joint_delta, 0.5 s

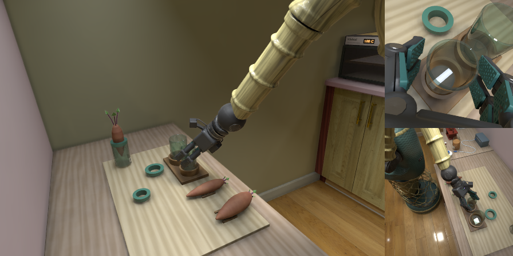R joints 157 -14 -14 128 155 -14 45, 728 -309 93, 69 -22 -70, -30 -95 0, 75. Torso joints 479. Camera 537 457 532, 20 -90 -39, -98 -18 -7

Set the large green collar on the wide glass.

R573511536488347615662504
